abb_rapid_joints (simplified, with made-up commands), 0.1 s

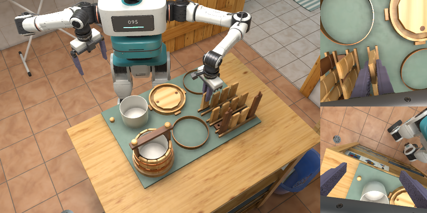R joints 115 49 -81 118 -61 106 31, 340 -190 279, 0 0 -100, -69 73 0, 128. L joints 102 65 -97 102 -84 93 -23, 448 346 137, 0 0 -100, -87 -50 0, 14. Torso joints 385. Base. Camera 1320 127 1282, -58 -1 -81, 2 100 -2
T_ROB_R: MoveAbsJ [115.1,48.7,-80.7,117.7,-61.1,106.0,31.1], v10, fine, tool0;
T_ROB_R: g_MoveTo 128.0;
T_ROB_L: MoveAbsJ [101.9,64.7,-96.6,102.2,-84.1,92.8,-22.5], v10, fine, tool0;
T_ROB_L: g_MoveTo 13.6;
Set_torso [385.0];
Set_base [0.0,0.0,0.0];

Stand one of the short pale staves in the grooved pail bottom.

T_ROB_L: MoveAbsJ [102.3,63.1,-95.9,105.3,-83.2,93.3,-12.8], v150, fine, tool0;
T_ROB_L: g_MoveTo 0.0;
Set_base [-0.2,-0.1,0.0];
